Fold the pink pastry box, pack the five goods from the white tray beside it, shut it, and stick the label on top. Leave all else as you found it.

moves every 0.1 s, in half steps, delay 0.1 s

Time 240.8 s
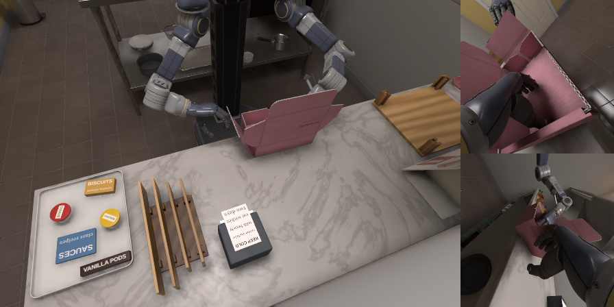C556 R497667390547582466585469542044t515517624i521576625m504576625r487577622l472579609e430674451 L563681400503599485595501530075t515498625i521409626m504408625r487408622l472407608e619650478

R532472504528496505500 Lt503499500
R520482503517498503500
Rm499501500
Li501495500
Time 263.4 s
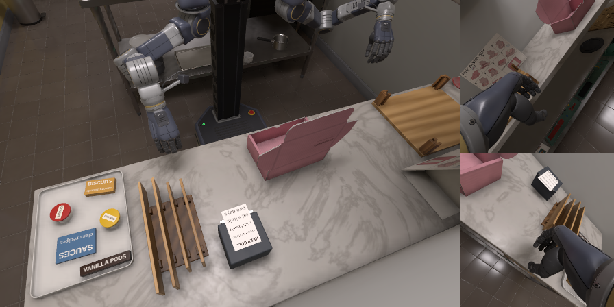C556 R459660372493599516544517412035t515522624i522572625m504572625r488572622l473575609e414641445 L658657488499599484511516598042t515482624i521425626m504424625r487424622l473422609e625661563

R465504503504514502500 L534506534
R490500500501504502500 L507500507500498497500
hold
hold
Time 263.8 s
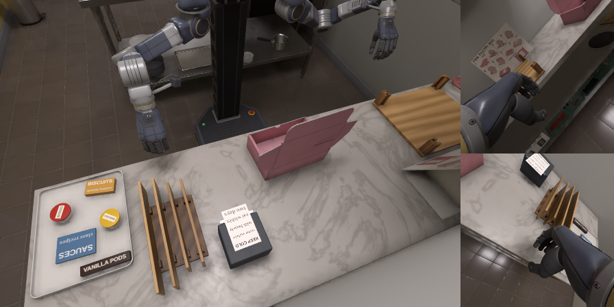C556 R450662372493598520532521408035t515522624i522572625m504572625r488572622l473575609e412641447 L667659497500599483501517599042t515482624i521425626m504424625r487424622l473422609e623661566

hold
hold
hold
L498498501
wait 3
R500496503 L500496503
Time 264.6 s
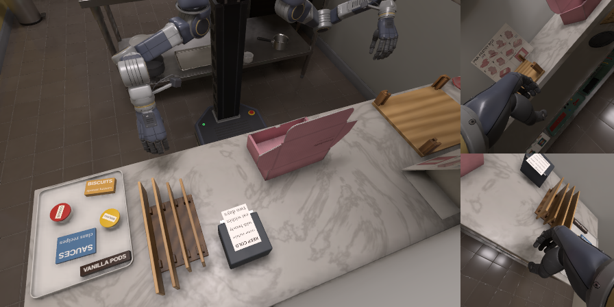C556 R450661372493598520533521408035t515522624i522572625m504572625r488572622l473575609e412641447 L667659497500599483501517599042t515482624i521425626m504424625r487424622l473422609e623661566

R500484503e500480500 L500484503e500484500
R498468501e500462500 L498468501e500466500
R498454501e502454499 L498454501e500456500
R500446503e502452496 L498448501e504452499
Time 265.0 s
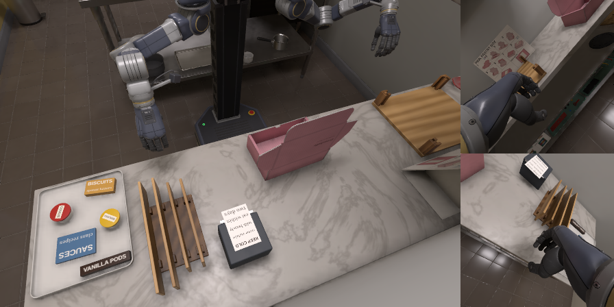C556 R450656372493598520533521408035t515522624i522572625m504572625r488572622l473575609e412637447 L667654497500599483501517599042t515482624i521425626m504424625r487424622l473422609e623657566

R501450502e502454496 L498450501e504454499
R498458501e502458499 L500458503e502458499
R498458501e502458499 L500456503e502458499
R498460501e502460499 L498458501e500460500
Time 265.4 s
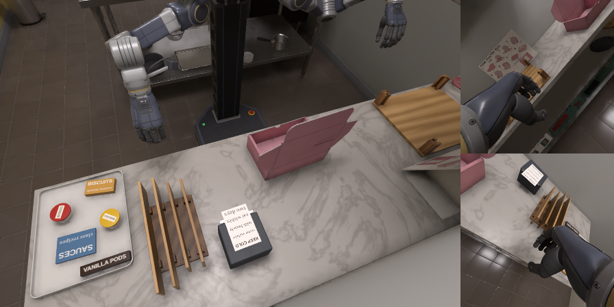C556 R450646372493598520533521408035t515522624i522572625m504572625r488572622l473575609e412627447 L667644497500599483501517599042t515482624i521425626m504424625r487424622l473422609e624647566

R500470503e501466502 L498470501e496466501
Re500482503
hold
hold
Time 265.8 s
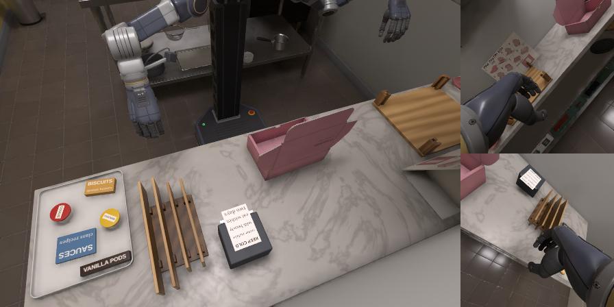C556 R450641372493598520533521408035t515522624i522572625m504572625r488572622l473575609e412620447 L667639497500599483501517599042t515482624i521425626m504424625r487424622l473422609e623640567

hold
hold
hold
B503495500
B507486500
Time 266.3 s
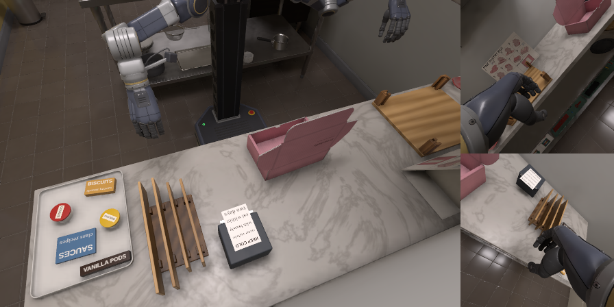C556 R450641372493598520533521408035t515522624i522572625m504572625r488572622l473575609e412620447 L667639497500599483501517599042t515482624i521425626m504424625r487424622l473422609e623640567

B511477500
B515469500
L493496497500500500500 B519461500
B522454500
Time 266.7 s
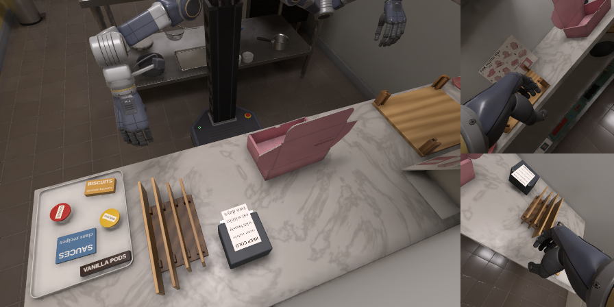C556 R442641364493598520533521408035t515522624i522572625m504572625r488572622l473575609e405620440 L659639488500599483501517599042t515482624i521425626m504424625r487424622l473422609e616640559

B524449500
B526445500
B528441500
B530439500
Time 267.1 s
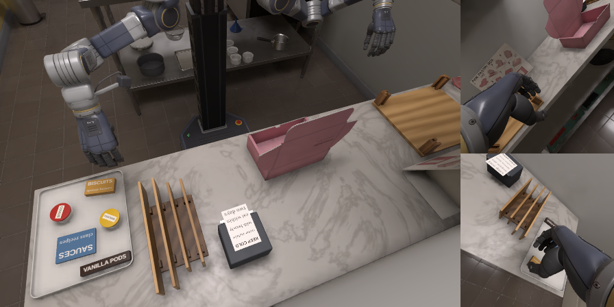C556 R424641346493598520533521408035t515522624i522572625m504572625r488572622l473575609e388620423 L641639470500599483501517599042t515482624i521425626m504424625r487424622l473422609e599640542

B530439500
B529440500
B527442500
L499498506 B526446500
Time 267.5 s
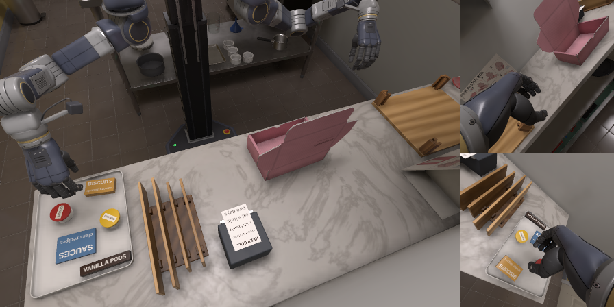C556 R403641324493598520533521408035t515522624i522572625m504572625r488572622l473575609e367620402 L620639449500599483501517599042t515482624i521425626m504424625r487424622l473422609e578640521

B524451500
B521457500
B517464500
B514472500
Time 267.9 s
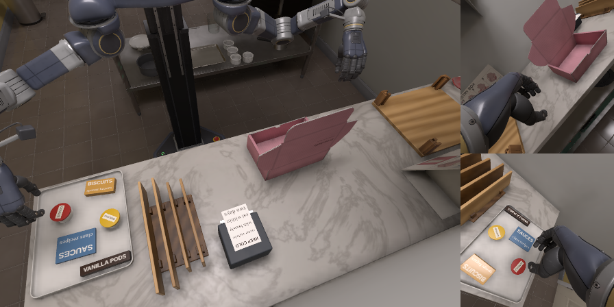C556 R386642308493598520533521408035t515522624i522572625m504572625r488572622l473575609e350620385 L603639432500599483501517599042t515482624i521425626m504424625r487424622l473422609e561640504

B510480500
B505489500
hold
hold
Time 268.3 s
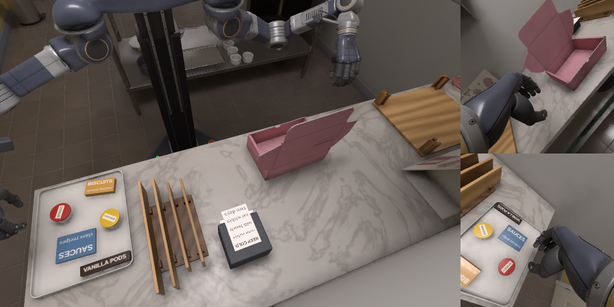C556 R380642302493598520533521408035t515522624i522572625m504572625r488572622l473575609e342620377 L597639426500599483501517599042t515482624i521425626m504424625r487424622l473422609e553640497

hold
hold
hold
hold
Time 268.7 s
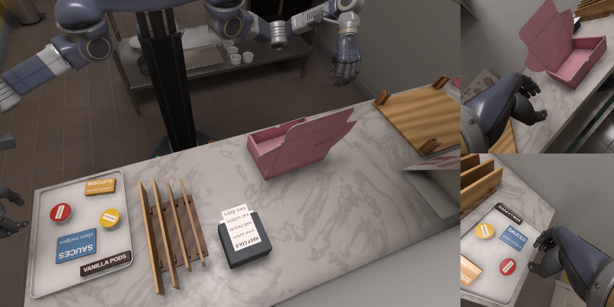C556 R381641303493598520533521408035t515522624i522572625m504572625r488572622l473575609e342620377 L598639427500599483501517599042t515482624i521425626m504424625r487424622l473422609e553640497

hold
hold
R537518486493500497500t500498500i499502500m500501500r500502500l500502500
R574538469489500495500
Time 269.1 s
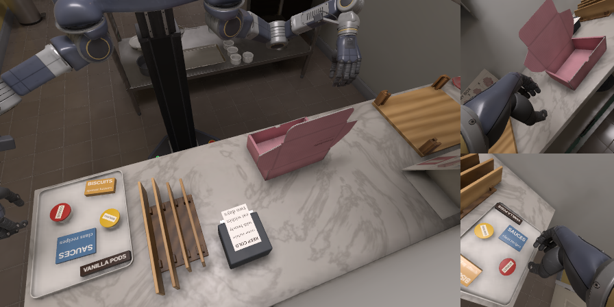C556 R381641302493598519532520408035t515522624i522572625m504572625r488573622l473575609e342620377 L598639427500599483501517599042t515482624i521425626m504424625r487424622l473422609e553640497

R591546462487498495500l500501500
R590544460485500496500
R588544464487500495500e537524473
R586544466487500495500e539522475
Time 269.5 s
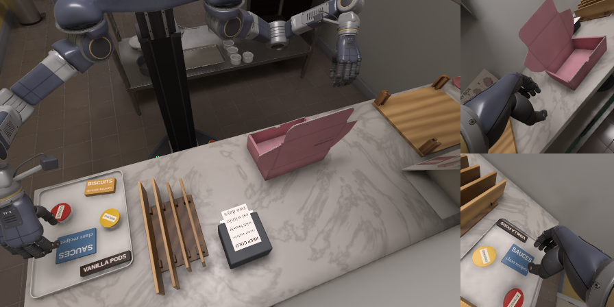C556 R401652293497599509533510406039t515520624i521573625m504573625r488574622l473576609e350627372 L598639427500599483501517599042t515482624i521425626m504424625r487424622l473422609e554640497

R585546464484500494500e543524474
R583548465485498493500
R562556473489500495500
R536560484493500497500
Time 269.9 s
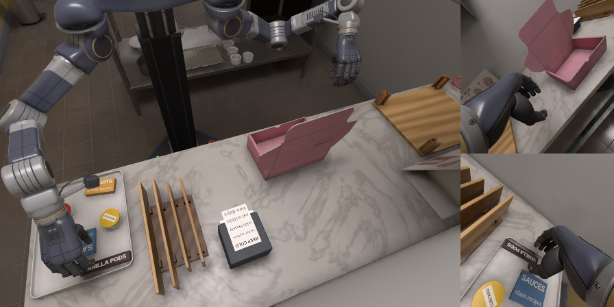C556 R420662285501600500535500406039t515520624i521573625m504573625r488574622l473576609e359632366 L598639427500599483501517599042t515482624i521425626m504424625r487424622l473422609e553640497

R514540495
hold
R498500501
hold
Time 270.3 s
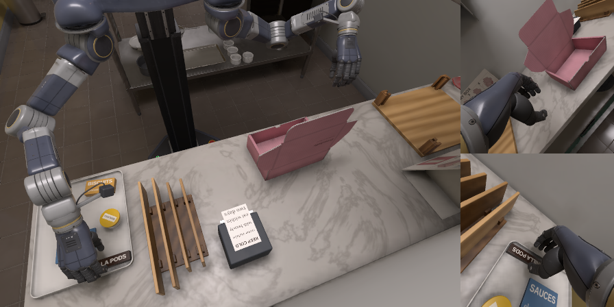C556 R423669283501600498534498406039t515520624i521573625m504573625r488574622l473576609e362636366 L598639427500599483501517599042t515482624i521425626m504424625r487424622l473422609e553640497

R500504503
R497524507
R497544510
R496546508e498520514
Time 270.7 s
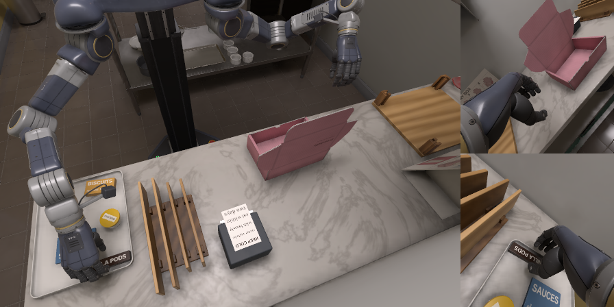C556 R423673284501600498534498406039t515520624i521573625m504573625r488574622l473576609e362638367 L598639427500599483501517599042t515482624i521425626m504424625r487424622l473422609e553640497

R496536508
R495520511
R493508515
R492502516
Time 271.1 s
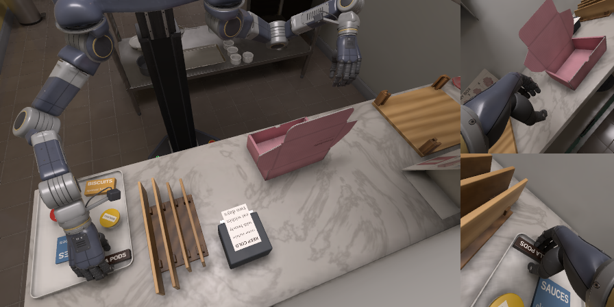C556 R423680285501600498534498406039t515520624i521574625m504573625r488574622l473576609e362642370 L598639427500599483501517599042t515482624i521425626m504424625r487424622l473422609e553640497

R493502517
R494504516
R493506515
hold
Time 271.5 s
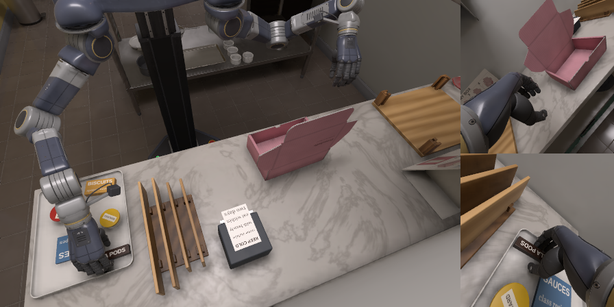C556 R421681289501600498534497406039t515520624i521574625m504573625r488574622l473576609e360644372 L598639427500599483501517599042t515482624i521425626m504424625r487424622l473422609e553640497

R498500504
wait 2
Rt500504501i500496501m500495500r500495500l500496500
Rt500504500i500496500
Rt500505500i500496500m500495500r500495500l500496500
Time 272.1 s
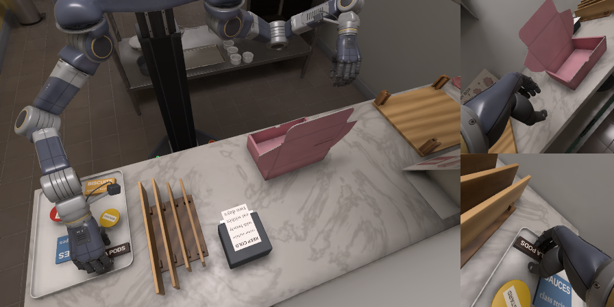C556 R421681290501600498534498406035t515521625i521572626m504571626r488572622l473574609e360644373 L598639427500599483501517599042t515482624i521425626m504424625r487424622l473422609e553640497

R498502501t500506500i500494500m500494500r500495500l500495500
Rr500495500l500495500
Rt500506500i500495500m500494500r500495500l500495500
Rt500507500i500494500m500494500r500495500l500495500
